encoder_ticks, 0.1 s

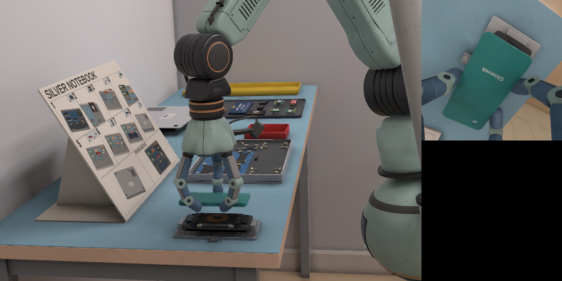R joints -54 17 110 -12 47 -37, 253 359 57, -1 -1 -100, -15 99 0, 55, tips 0 -46 146, 23 20 144, -23 20 144. Torso joints 149. Base. Camera -124 1361 435, 34 -91 -24, -94 -34 -5
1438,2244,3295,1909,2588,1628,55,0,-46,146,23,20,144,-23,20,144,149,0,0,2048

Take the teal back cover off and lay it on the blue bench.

1496,2209,3330,1916,2579,1566,42,0,-28,143,18,10,142,-18,10,141,149,0,0,2048
